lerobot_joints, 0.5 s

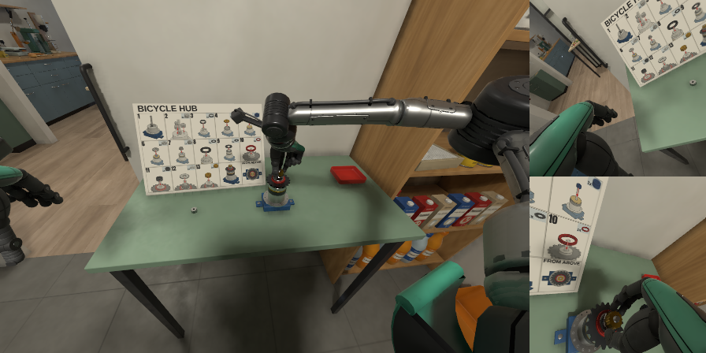R joints 127 55 -116 114 69 -92 109, 510 -269 141, 0 2 -100, 61 -79 -1, 27, tips 15 26 124, 24 68 126, 7 68 126, -10 40 66, -21 39 60. L joints 59 58 -30 132 58 -101 50, 451 213 195, 0 1 -100, -100 0 0, 96, tips 15 12 123, 21 -106 124, 4 -106 125, -13 -107 122, -28 -104 102. Torso joints 233. Base. Camera 143 -37 447, 71 -36 -61, -41 -91 6
{"right_j1.pos": 126.6, "right_j2.pos": 55.3, "right_j3.pos": -116.4, "right_j4.pos": 114.3, "right_j5.pos": 68.9, "right_j6.pos": -92.5, "right_j7.pos": 108.8, "right_grip.pos": 28, "right_thumb_x.pos": 15.5, "right_thumb_y.pos": 26.2, "right_thumb_z.pos": 124.4, "right_index_x.pos": 24.2, "right_index_y.pos": 67.6, "right_index_z.pos": 125.8, "right_middle_x.pos": 6.7, "right_middle_y.pos": 67.9, "right_middle_z.pos": 125.6, "right_ring_x.pos": -9.7, "right_ring_y.pos": 40.1, "right_ring_z.pos": 65.8, "right_little_x.pos": -21.4, "right_little_y.pos": 38.7, "right_little_z.pos": 59.9, "left_j1.pos": 59.1, "left_j2.pos": 58.2, "left_j3.pos": -29.7, "left_j4.pos": 131.5, "left_j5.pos": 58.4, "left_j6.pos": -101.3, "left_j7.pos": 50.4, "left_grip.pos": 100, "left_thumb_x.pos": 15.1, "left_thumb_y.pos": 12.0, "left_thumb_z.pos": 123.1, "left_index_x.pos": 21.1, "left_index_y.pos": -105.7, "left_index_z.pos": 124.2, "left_middle_x.pos": 4.0, "left_middle_y.pos": -106.2, "left_middle_z.pos": 125.3, "left_ring_x.pos": -12.5, "left_ring_y.pos": -106.9, "left_ring_z.pos": 121.5, "left_little_x.pos": -28.1, "left_little_y.pos": -104.4, "left_little_z.pos": 102.2, "t1.pos": 232.7, "forward.pos": 0.0, "left.pos": 0.0, "turn_left.pos": 0.0}

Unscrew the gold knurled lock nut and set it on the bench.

{"right_j1.pos": 123.8, "right_j2.pos": 34.8, "right_j3.pos": -120.7, "right_j4.pos": 85.4, "right_j5.pos": 99.1, "right_j6.pos": -111.9, "right_j7.pos": 157.2, "right_grip.pos": 28, "right_thumb_x.pos": 15.3, "right_thumb_y.pos": 26.3, "right_thumb_z.pos": 124.4, "right_index_x.pos": 24.2, "right_index_y.pos": 67.6, "right_index_z.pos": 125.8, "right_middle_x.pos": 6.7, "right_middle_y.pos": 67.8, "right_middle_z.pos": 125.6, "right_ring_x.pos": -9.8, "right_ring_y.pos": 40.0, "right_ring_z.pos": 65.7, "right_little_x.pos": -21.2, "right_little_y.pos": 38.7, "right_little_z.pos": 60.0, "left_j1.pos": 59.1, "left_j2.pos": 58.2, "left_j3.pos": -29.7, "left_j4.pos": 131.6, "left_j5.pos": 58.5, "left_j6.pos": -101.3, "left_j7.pos": 50.5, "left_grip.pos": 100, "left_thumb_x.pos": 15.0, "left_thumb_y.pos": 12.0, "left_thumb_z.pos": 123.1, "left_index_x.pos": 21.1, "left_index_y.pos": -105.7, "left_index_z.pos": 124.2, "left_middle_x.pos": 4.0, "left_middle_y.pos": -106.2, "left_middle_z.pos": 125.3, "left_ring_x.pos": -12.6, "left_ring_y.pos": -106.9, "left_ring_z.pos": 121.5, "left_little_x.pos": -28.1, "left_little_y.pos": -104.4, "left_little_z.pos": 102.2, "t1.pos": 232.7, "forward.pos": 0.0, "left.pos": 0.0, "turn_left.pos": 0.0}
